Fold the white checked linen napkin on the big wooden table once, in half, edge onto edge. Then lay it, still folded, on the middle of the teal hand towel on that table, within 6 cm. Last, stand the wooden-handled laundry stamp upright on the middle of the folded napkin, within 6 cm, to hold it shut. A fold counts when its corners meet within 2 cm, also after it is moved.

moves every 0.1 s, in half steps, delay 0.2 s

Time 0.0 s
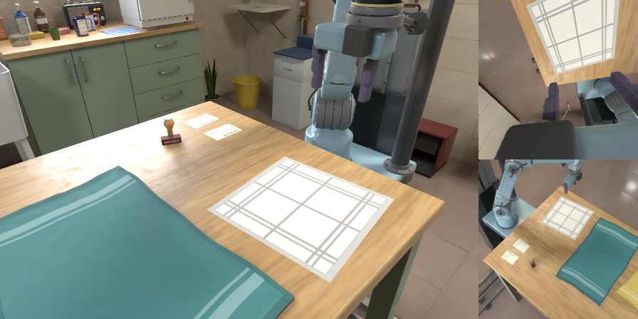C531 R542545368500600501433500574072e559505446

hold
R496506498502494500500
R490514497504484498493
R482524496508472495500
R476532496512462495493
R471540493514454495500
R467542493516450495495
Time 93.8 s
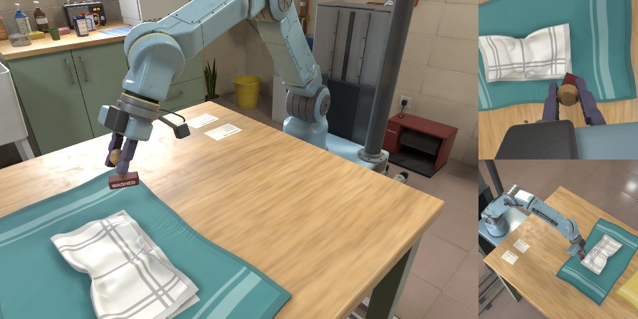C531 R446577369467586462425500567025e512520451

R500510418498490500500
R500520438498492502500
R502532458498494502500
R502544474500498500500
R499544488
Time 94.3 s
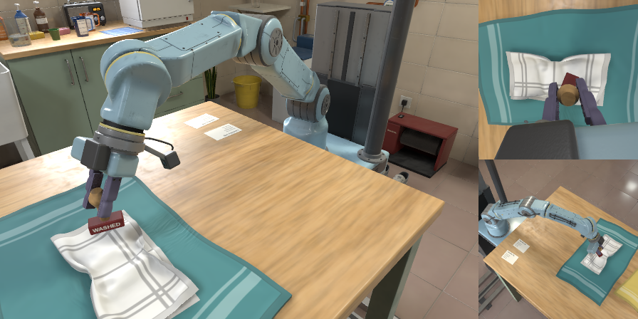C531 R447579344471586458419500558025e506539434

R499538494
R500522500
hold
R500498502
hold
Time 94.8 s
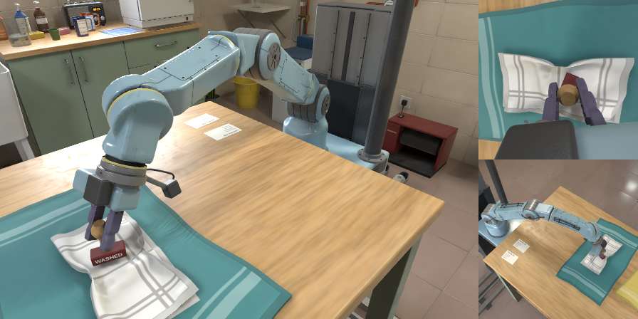C531 R447589340471586458418500557025e505544430

hold
R500504500
R500508500
R500510500
R500508500
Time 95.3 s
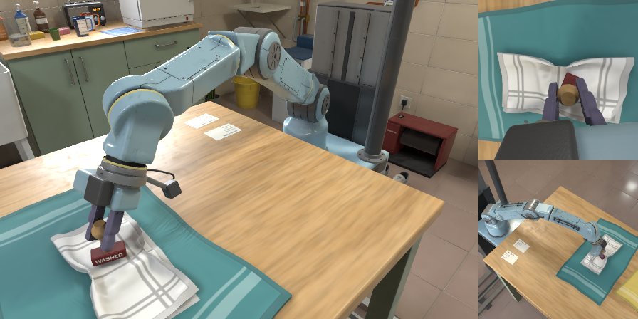C531 R447590341471586458418500557025e505543430

R500508500
R500508500
hold
R500502500
hold
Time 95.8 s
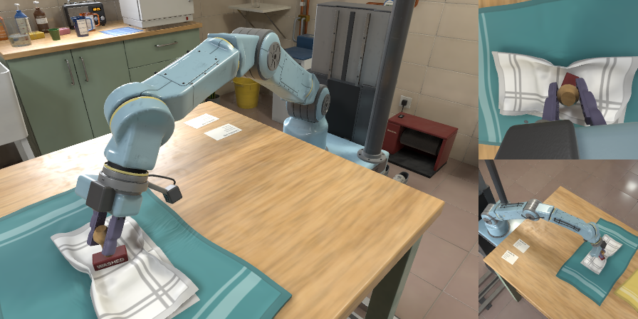C531 R447592341471586458418500557025e505544430

hold
R504500498500500500511
R506498497500500500516
R508492499
R509482505500500500506
R513466515
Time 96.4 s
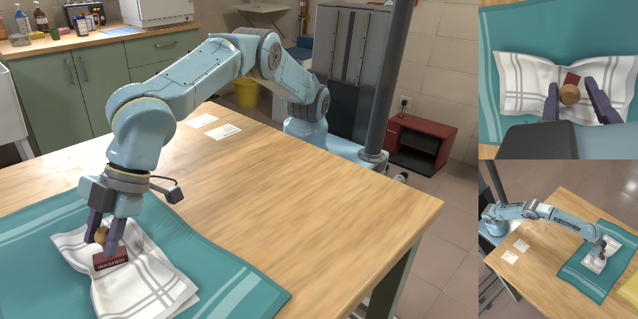C531 R448592340471586458418500557041e506544430

R518452522
R523444528
R525444530500500500504
R528438540
R533436547
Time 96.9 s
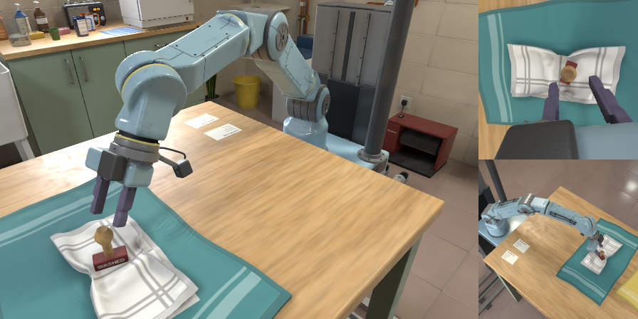C531 R453581346471586458418501557045e509535435

R535432551
R535436549
R526452540
R517470527502498500503
R507486511
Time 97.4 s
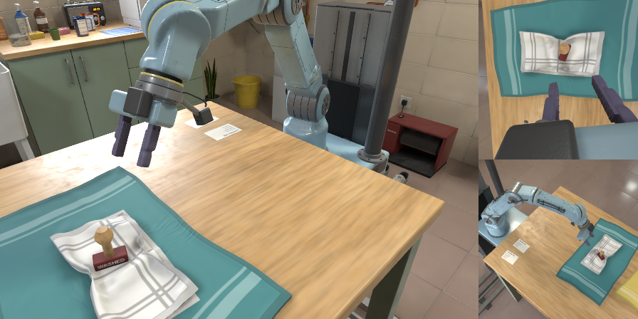C531 R461563359471586458418501558047e518520448

R502496504500500500500
R500500500
hold
hold
hold
